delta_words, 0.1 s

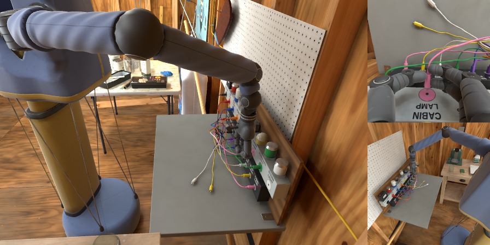R 259 669 790, 3 100 1, -4 -1 100, 4, tips 0 -16 159, 15 7 162, -15 13 160. Base. Camera 837, 1 54 84, 100 -1 0

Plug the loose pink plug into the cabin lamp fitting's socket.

R right 5 down 2 near 1 tipright 1 close 4t500520487i500482488m500483490 B500500500
